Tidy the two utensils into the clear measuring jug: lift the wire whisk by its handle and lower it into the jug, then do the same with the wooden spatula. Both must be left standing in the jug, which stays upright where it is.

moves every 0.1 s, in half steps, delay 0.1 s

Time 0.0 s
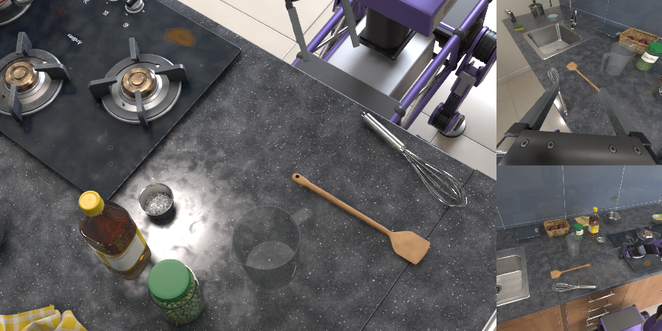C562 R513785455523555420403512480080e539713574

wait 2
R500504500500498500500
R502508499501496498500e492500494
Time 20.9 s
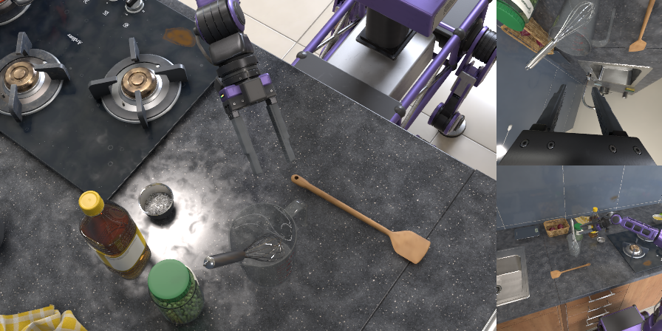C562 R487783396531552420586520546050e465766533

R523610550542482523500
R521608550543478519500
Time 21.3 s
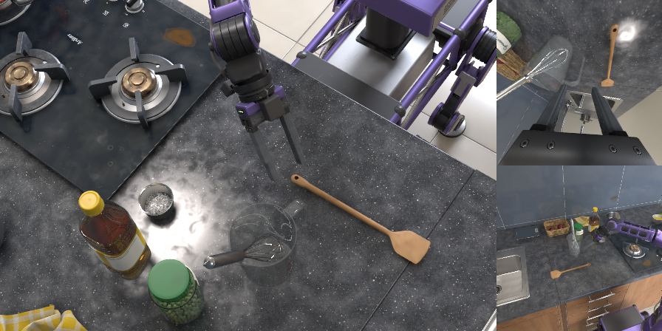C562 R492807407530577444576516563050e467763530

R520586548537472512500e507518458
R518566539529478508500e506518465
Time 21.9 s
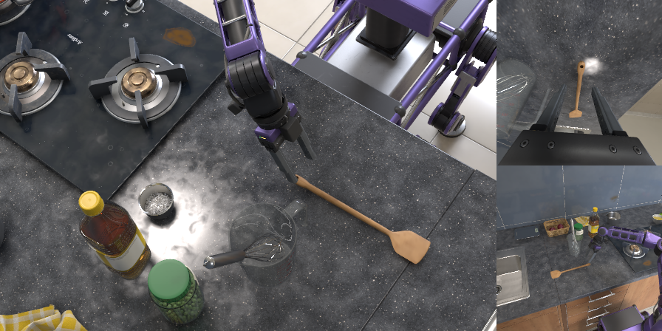C562 R497829419531592478557501582050e469767521

hold
R509514495
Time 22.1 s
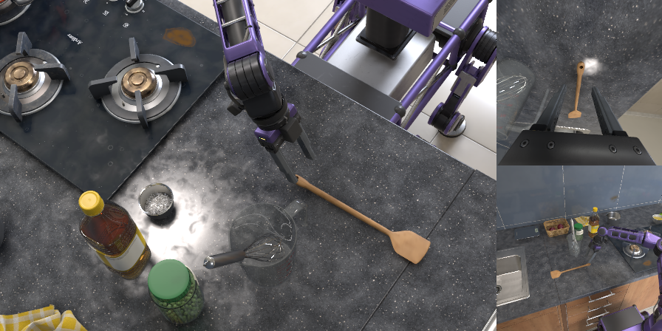C562 R497829419531593478557500582050e469767521

R516532491
R521548486
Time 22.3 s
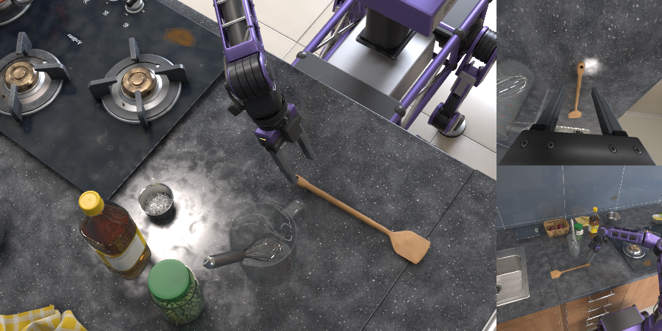C562 R497830419531592478557500582050e469767520

R521552486
R519548486
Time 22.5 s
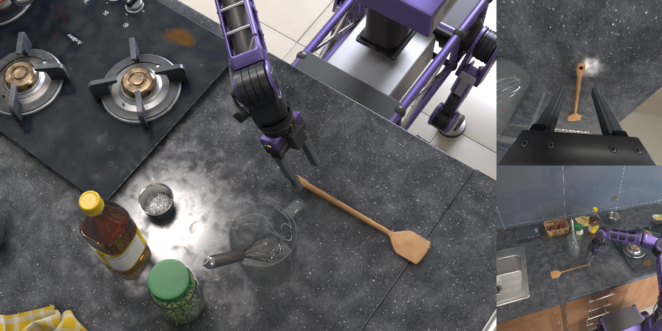C562 R500835417531593478557500582050e469769518

R514540490
R512532492
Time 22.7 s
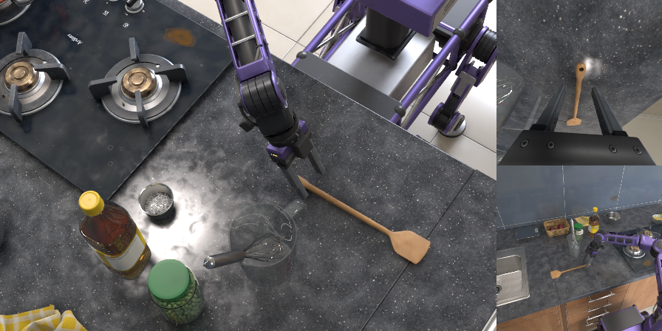C562 R502840416531593478557500582050e469772516

R509524495
R503512497
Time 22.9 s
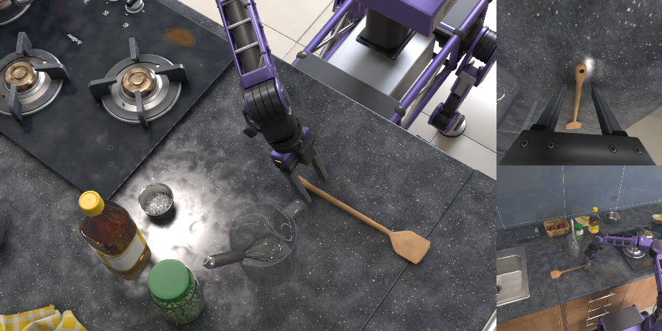C562 R503844415531593478557500582050e469773515

hold
hold
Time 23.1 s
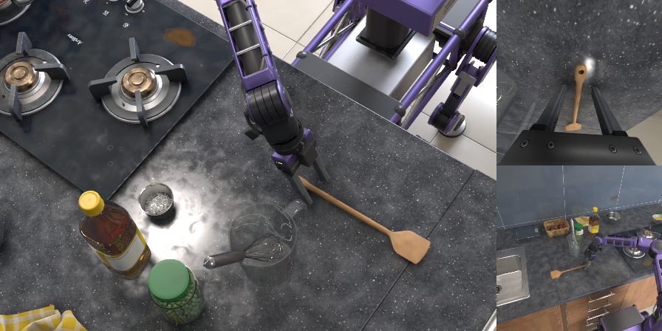C562 R503845415531593478557500582050e469773515

R501502498498500501494
R501500498
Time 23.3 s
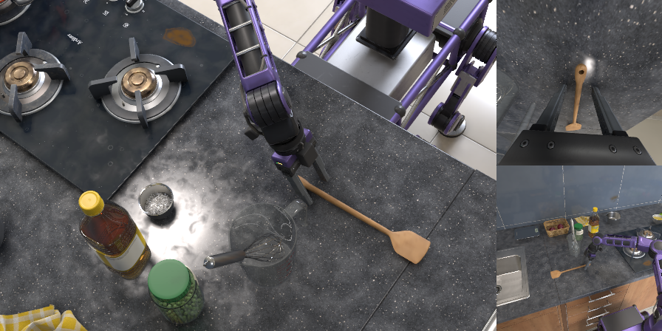C562 R503845415531593479557500582050e469774515

R501498498500502500494
R499498498500502500500
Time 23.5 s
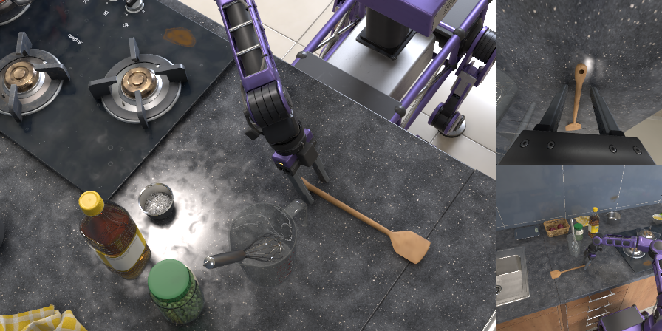C562 R504845415531593478557500582044e469773515

R500498500498500501494
hold
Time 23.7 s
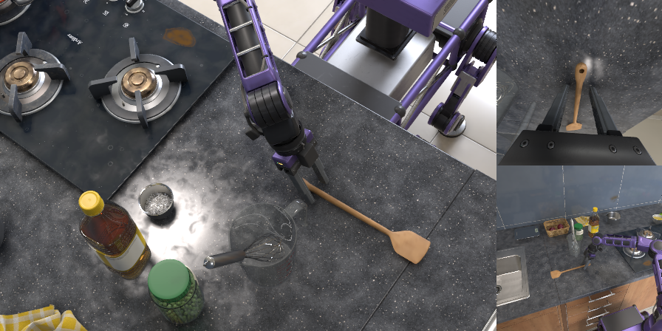C562 R504845415531593478557500582040e469773515

R500500500500500500494
hold
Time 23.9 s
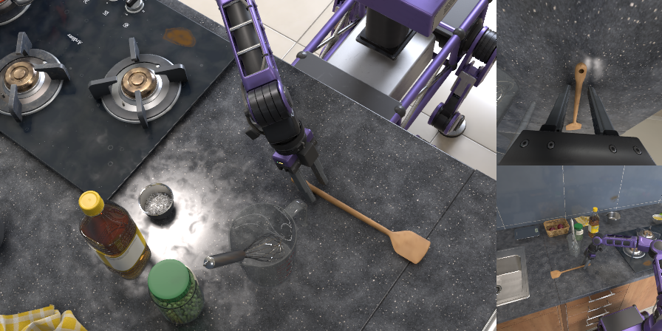C562 R504845415531592478557501582034e469773515

R500500500500500500494
hold
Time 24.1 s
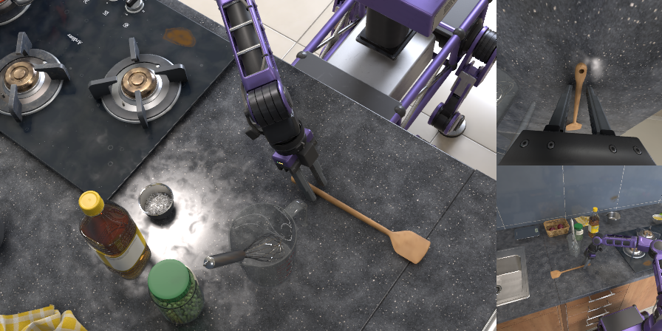C562 R504845415531593478557500582028e469773515

R500500500500500500494
hold
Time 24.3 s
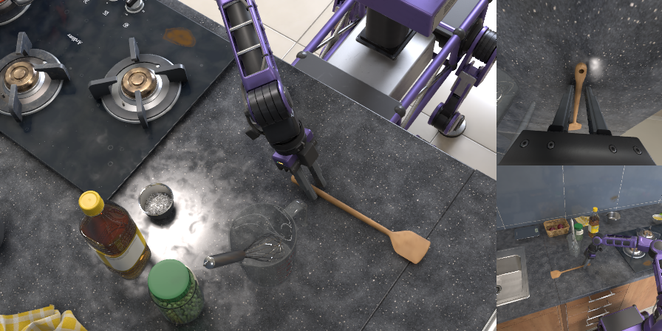C562 R504845415531593478557500582022e469773515

R500500500500500500495
hold
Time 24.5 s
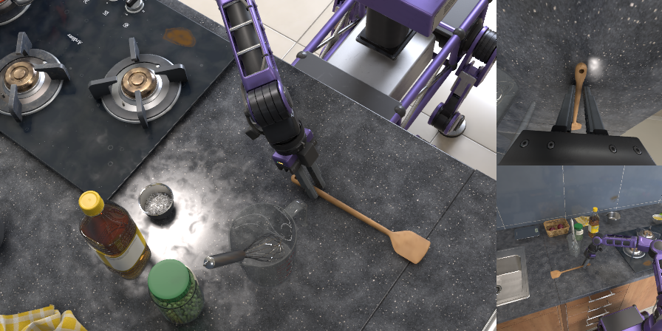C562 R504845415531593478557500582016e469773515

R500500500500500500496
R499492498503504497500
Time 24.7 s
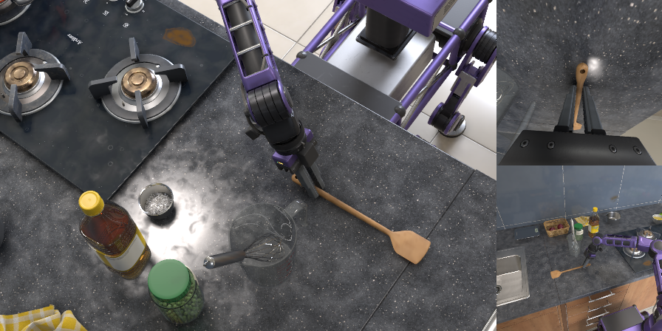C562 R504845415531593478557500582012e469773515

R501480496507508490500
R502464493515516481500
